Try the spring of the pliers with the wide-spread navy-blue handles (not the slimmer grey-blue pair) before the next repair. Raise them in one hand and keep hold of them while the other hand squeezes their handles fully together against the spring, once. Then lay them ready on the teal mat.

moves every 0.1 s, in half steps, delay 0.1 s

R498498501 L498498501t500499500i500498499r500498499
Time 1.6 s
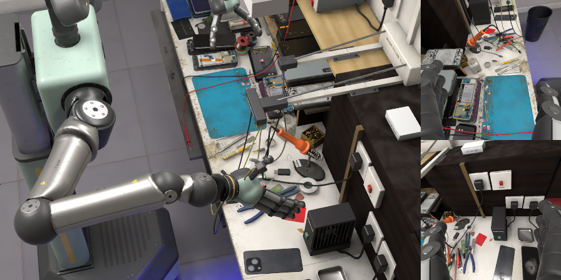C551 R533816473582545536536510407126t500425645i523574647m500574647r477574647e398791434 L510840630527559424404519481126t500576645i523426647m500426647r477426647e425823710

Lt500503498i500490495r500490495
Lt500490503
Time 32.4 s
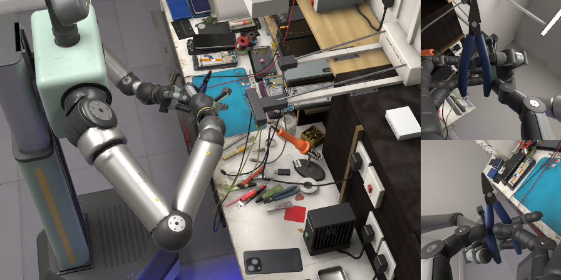C551 R481858592482531593565575488006t500486629i523603628m500510632r477603628e467834453 L473862586561449439427434482042t500509644i523415642m500449646r477415642e375878684

hold
hold
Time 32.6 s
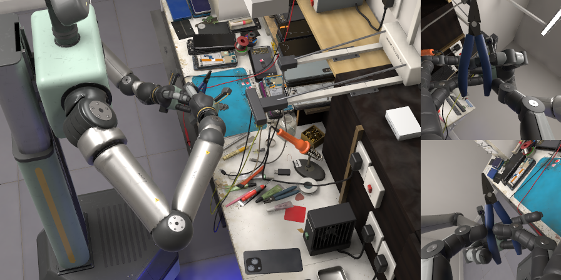C551 R481858592482531593565575488006t500486629i523603628m500510632r477603628e467834453 L473862586561449439427434482042t500509645i523415642m500449646r477415642e375878684

Lt500505500m500492500
Lt500508500m500497502
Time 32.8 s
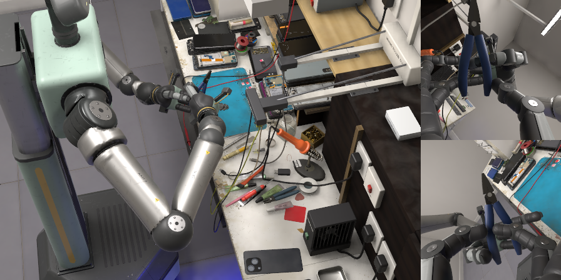C551 R481858592482531593565575488006t500486629i523603628m500510632r477603628e467834453 L473862586561449439427434482042t500509646i523415642m500449646r477415642e375878684

Lt500510500
Lt500503500m500502503
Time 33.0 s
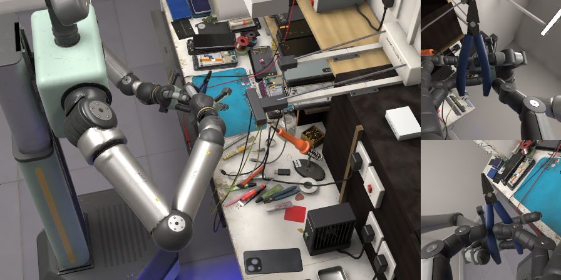C551 R481858592482531593565575487006t500486629i523603628m500510632r477603628e467834453 L473862586561449439427434482054t500514646i523415642m500442647r477415642e375878684

Lt500498500
Lt500496500m500502503
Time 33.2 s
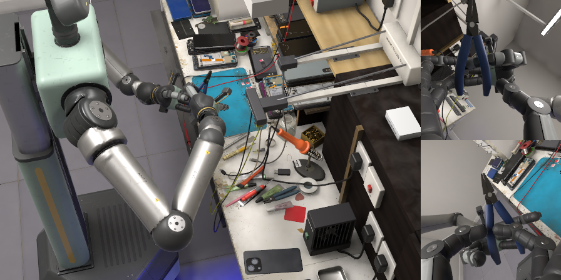C551 R482858592482531593565575487006t500486629i523603628m500510632r477603628e467834453 L473862586561449439427434482057t500517646i523415642m500442648r477415642e375878684

Lm500499501
Lm500495500
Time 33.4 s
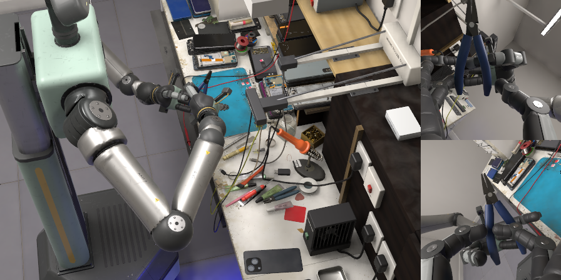C551 R481858592482531593565575487006t500486630i523603628m500510631r477603628e467834453 L473862586561449439427434482056t500514646i523415642m500441649r477415642e375878684

Lm500490498
Lm500486496
